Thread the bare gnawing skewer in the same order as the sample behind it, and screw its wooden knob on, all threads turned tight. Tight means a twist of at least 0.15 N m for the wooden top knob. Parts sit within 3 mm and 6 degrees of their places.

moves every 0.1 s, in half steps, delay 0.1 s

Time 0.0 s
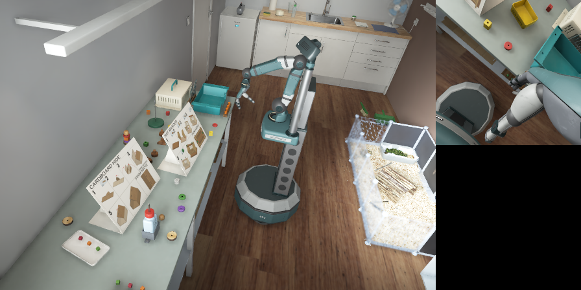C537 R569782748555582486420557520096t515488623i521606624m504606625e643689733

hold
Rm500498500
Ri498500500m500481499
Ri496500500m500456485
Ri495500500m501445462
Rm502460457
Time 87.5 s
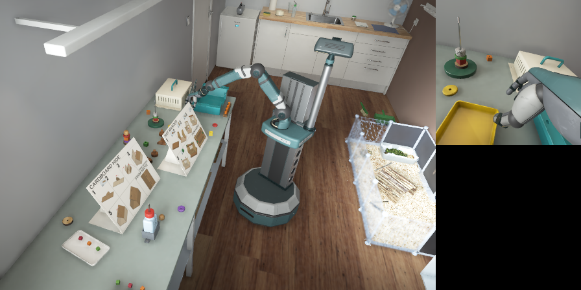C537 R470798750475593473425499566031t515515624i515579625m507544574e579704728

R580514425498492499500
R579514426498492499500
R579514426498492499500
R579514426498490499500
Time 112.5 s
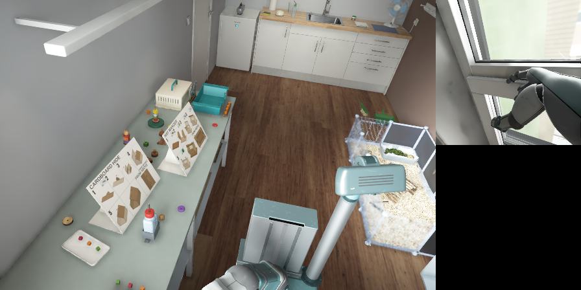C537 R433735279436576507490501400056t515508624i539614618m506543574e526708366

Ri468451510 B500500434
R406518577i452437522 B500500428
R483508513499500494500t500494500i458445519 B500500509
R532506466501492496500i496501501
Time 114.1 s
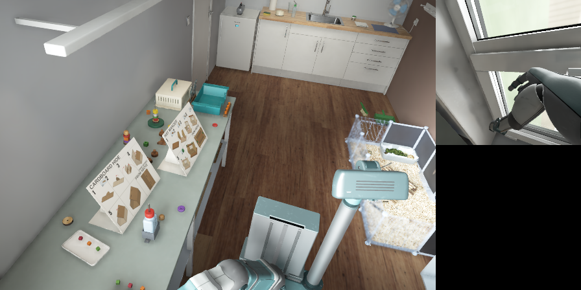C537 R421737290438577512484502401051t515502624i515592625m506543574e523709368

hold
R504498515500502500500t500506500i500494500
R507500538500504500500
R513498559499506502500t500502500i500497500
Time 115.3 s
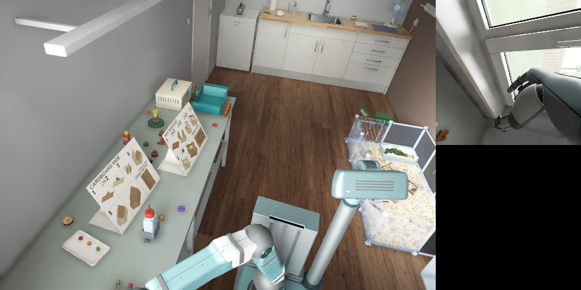C537 R429737324439577519470499405042t515508624i515586625m506544575e542692390

hold
hold
hold
hold
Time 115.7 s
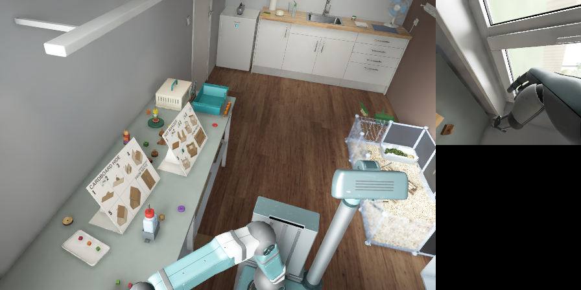C537 R429737326440577520468500405042t515508624i515586625m506543575e542692390

B500500495
B500500485
B500500473
R499500502 B500500463
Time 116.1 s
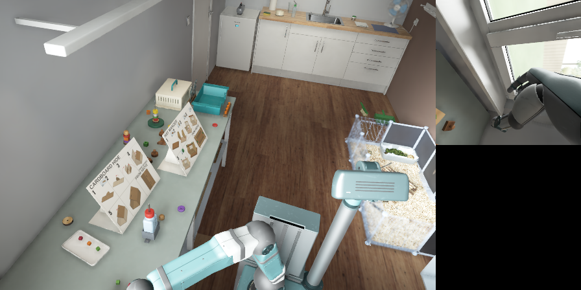C537 R425737332441577523465500407042t515508624i515586625m506543575e541692392

B500500454
R499500502 B500500445
B500500438
B500500432
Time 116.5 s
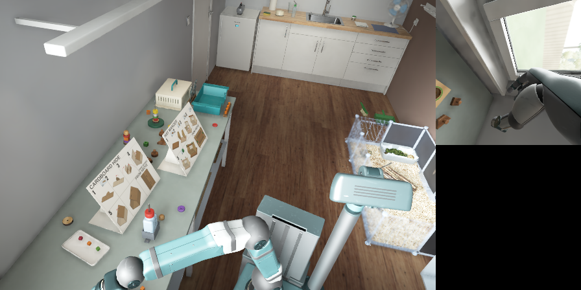C537 R413737357445577532450500414042t515508624i515586625m506543575e537692397

B500500427
R499500502 B500500423
B500500421
B500500421
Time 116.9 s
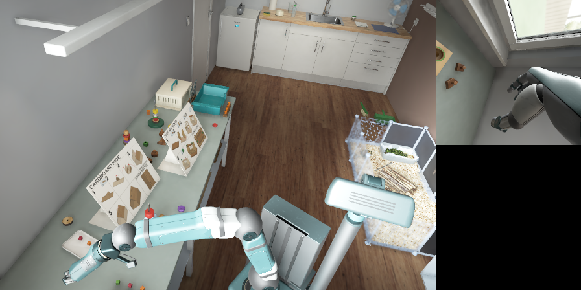C537 R403737395454577544431500427042t515508624i515586625m506543575e533692405

B500500422
B500500425
B500500429
B500500434
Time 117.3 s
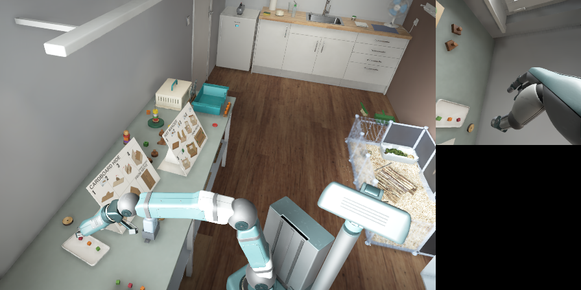C537 R402737434465577553416500445042t515508624i515586625m506543575e531692414

B500500441
R501500498 B500500450
B500500458
B500500468
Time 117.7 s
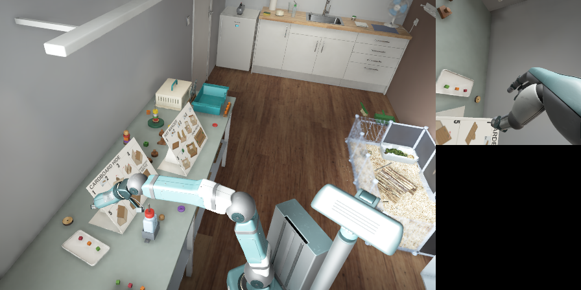C537 R407737461474577558409500459042t515508624i515586625m506543575e530692420

R500500500 B500500478
B500500489
R500500497 B505500497
B517500501
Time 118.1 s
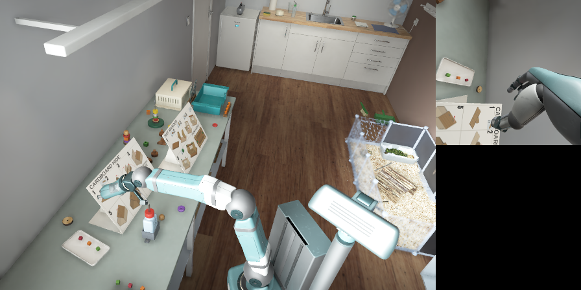C537 R408737467476577559407500463042t515508624i515586625m506543575e530692422

B532500501
B545500501
B553500500
B555500500
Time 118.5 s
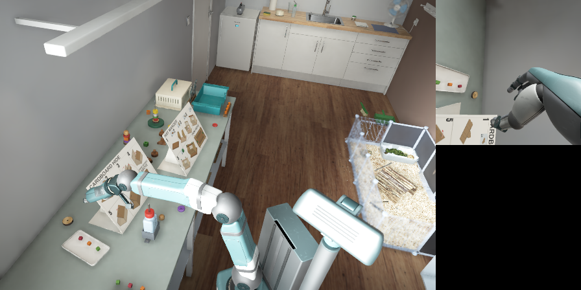C537 R391737460476577559407500463042t515508624i515586625m506543575e513692415

B550500500
B541500500
B527500500
B511500499
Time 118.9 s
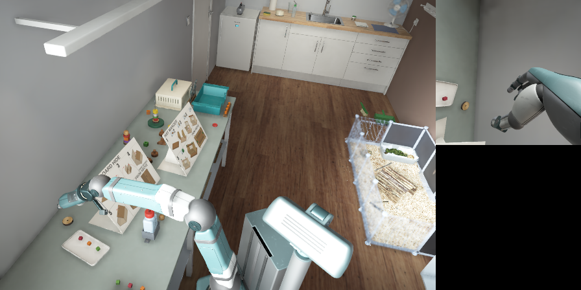C537 R374737453477577559407500463042t515508624i515586625m506543575e496692408

B501500491
B498500476
R499500502 B499500459
B500500446
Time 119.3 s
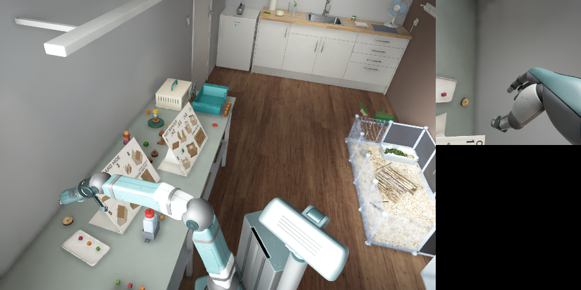C537 R378737464480577560405500469042t515508624i515586625m506543575e497692411

R500500503 B501500437
R502500501 B500500433
B500500435
B500500441
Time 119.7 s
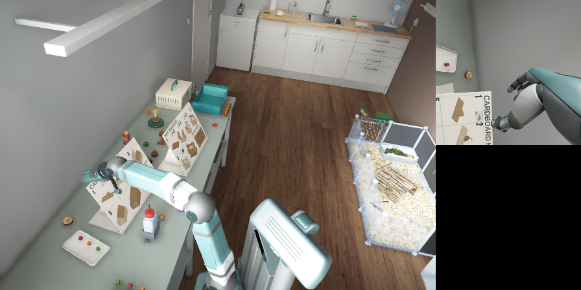C537 R393737494493577563401500488042t515508624i515586625m506543575e498692419

B500500451
B500500465
B500500482
R500500497
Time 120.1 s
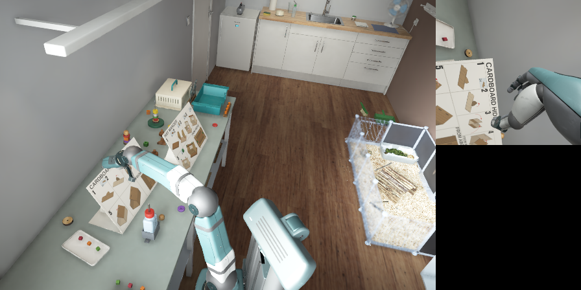C537 R403737510500577563400500499042t515508624i515586625m506543575e500692423

hold
hold
hold
R488502489500496500500
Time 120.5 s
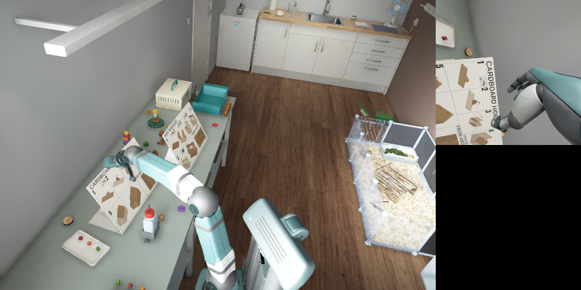C537 R403737509500577563400500499042t515508624i515586625m506543575e500692423

R471506476500494500500
R448512459500488500500
R433516446500484500500
R422520438500482500500
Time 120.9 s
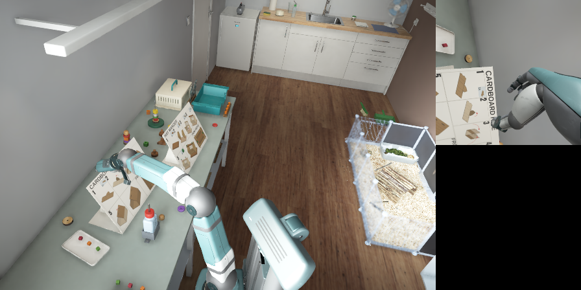C537 R393739501495577563400500491042t515508624i515586625m506543575e496693423

R415522433500482500500
R413530436500484500500
R414538442500484503500
R414550452500486503500
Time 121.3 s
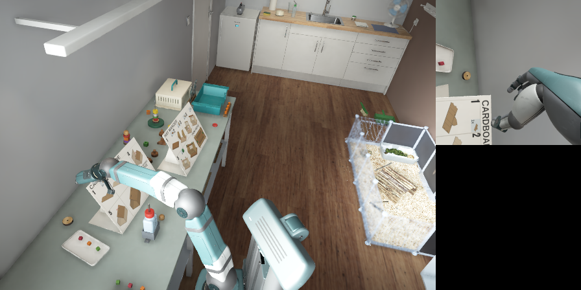C537 R374746488486577562402500478042t515508624i515586625m506543575e487697423

R416562463500488500500
R420574481500492500500
R426582496502494501500
R437588508
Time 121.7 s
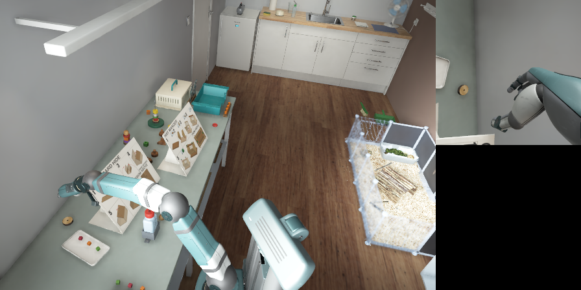C537 R357761484483577561404501472042t515508624i515586625m506543575e473706427

R444592519
R451596526
R457598531
R462598534502502501500
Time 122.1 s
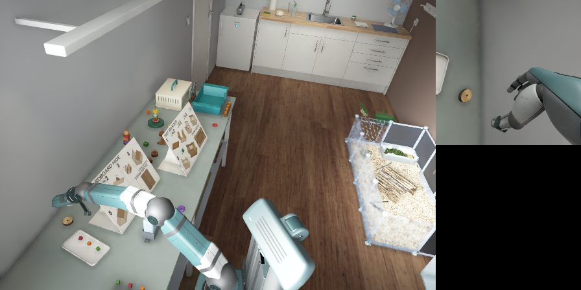C537 R346782489483577562404501472042t515508624i515586625m506543575e460720433

R467596535499504502500
R472596534
R477588531502502501500
R485568521
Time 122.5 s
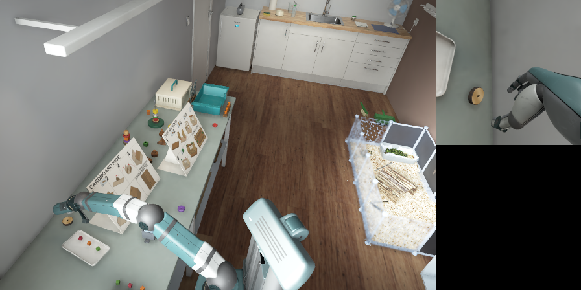C537 R339803497484577562403500474042t515508624i515586625m506543575e452736438

R492546511
R496522505
hold
hold
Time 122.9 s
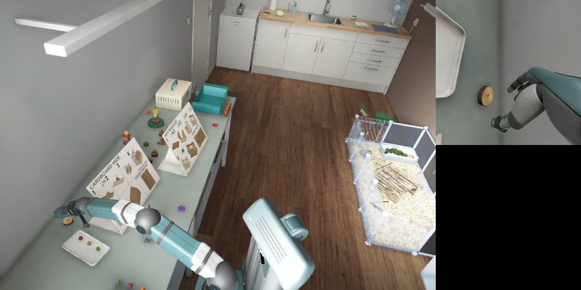C537 R338809499484576562403500474042t515508624i515586625m506543575e450741439

hold
R496512499
R490528497
R486544495
R488550496
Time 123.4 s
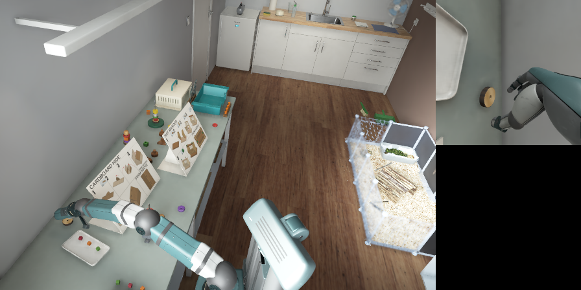C537 R337813498483577562403500474042t515508624i515586625m506543575e448746440

R492544497
R497534498500500500500
R498518499
hold
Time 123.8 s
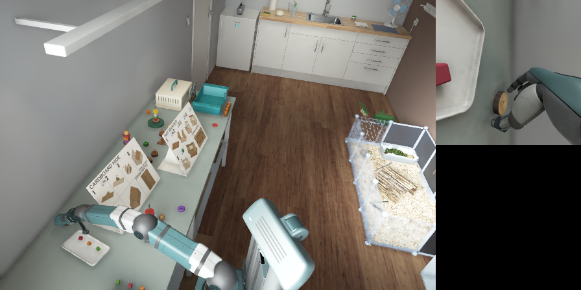C537 R335822498483577562403500474042t515508624i515586625m506543575e447751440

hold
Rt500506500i500493500
Rt500512500i500487500
Rt500512500i500487500
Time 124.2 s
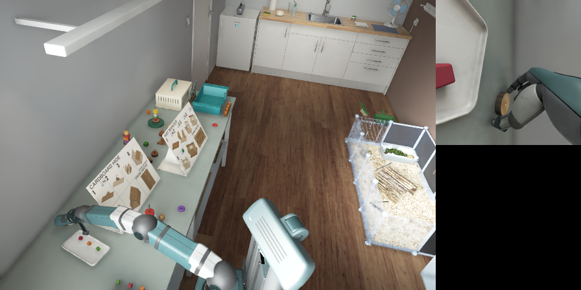C537 R335822498483577562403500474033t515513624i515579625m506543575e447751440

Rt500510500i500493500
Rt500498500i500499500
Rt501502499i501495499m500500499
Rt501507498i501490498m500500497
Rt501512498i501488498
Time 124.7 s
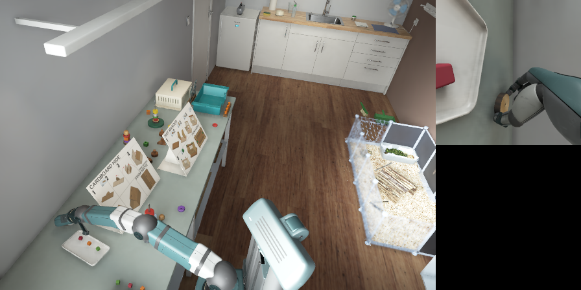C537 R335822498483577562403500474027t515516624i515574625m506543574e447751440

Rm500500497
Rt500513498i501487498m500500497
Rt500514498m500500497
Rm500500497
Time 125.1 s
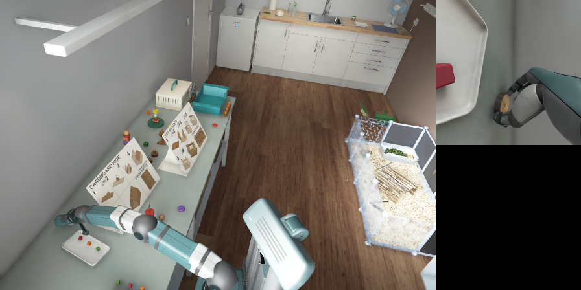C537 R335822498483577562403500474026t515517624i515573625m507544569e447751440

Rm500500497
R500498500
R500488500m500500497
R501476498
R502462494
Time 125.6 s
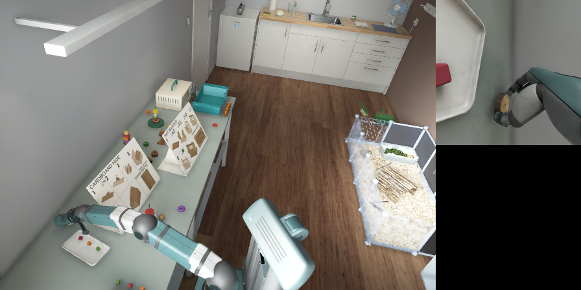C537 R335820498483577562403500474026t515517624i515573625m507544565e447749440

R499454484500498500500m500501498
R498466456500494500500
R491486431500490500500
R485506429500490500500
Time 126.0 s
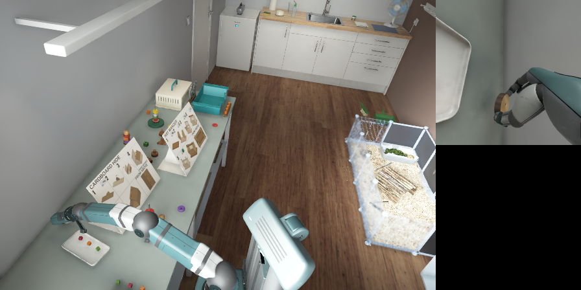C537 R334813489480577561405500470026t515517624i515573625m507545563e448742436

R481522441500492500500
R484528464500494500500
R491524481
R498514493
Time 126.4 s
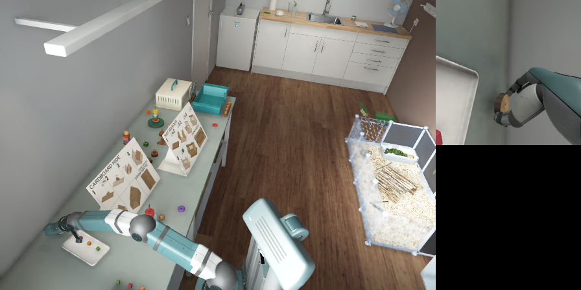C537 R331818480478577560406500465026t515517624i515573625m507545563e446743433

hold
hold
hold
R500506500
R500514500
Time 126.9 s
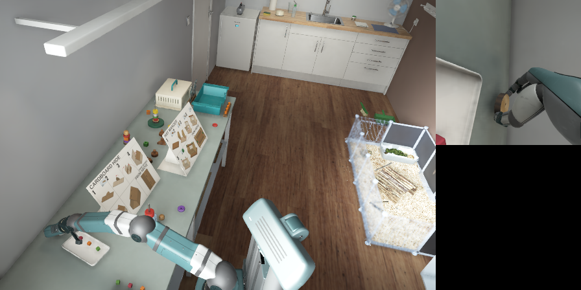C537 R331819480478577560406500465026t515517624i515573625m507545563e446744433

R500516500
R500514500t500510499i501490498
R500508500t500503500i500497500
Rt500499500i500501500
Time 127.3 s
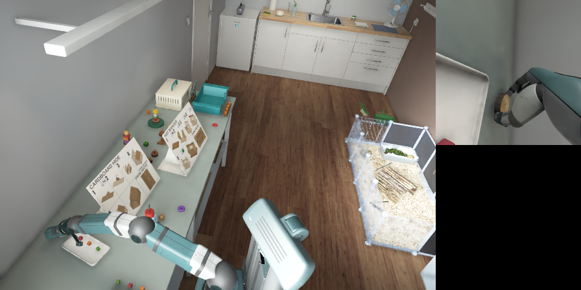C537 R331822480478577560406500465027t515517624i515573625m507545563e445746433

Rt500497500i500503500
Rt500495500i500505500
Rt500489500i500513500m500499505
Rt500493500i500510500m500500506
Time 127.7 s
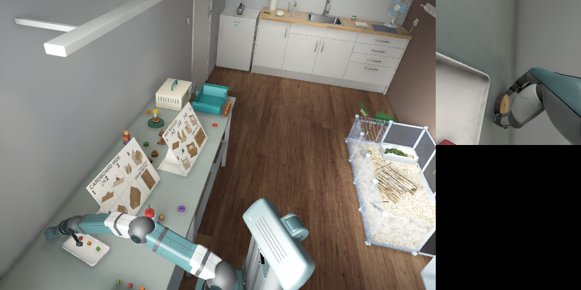C537 R331822480478577560406500465036t515511624i515580626m507544564e445746433

Rt500497500m500500506
Rm500500506
Rm500499505
hold
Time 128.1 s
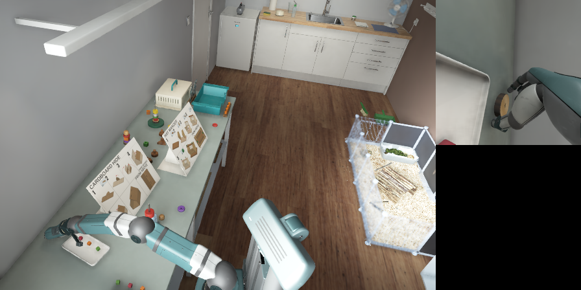C537 R331822480478577560406500465042t515508624i515586625m507544573e445746433

hold
R500484500
R502466501498502499500
R506462499488508496500
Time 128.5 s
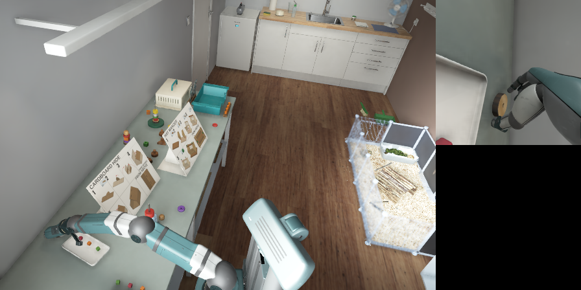C537 R331819480478577560406500466042t515508624i515586625m507543574e446744433

R508470499480514493500
R510480497474520491500
R511482498473524493500
R511486498472524494500
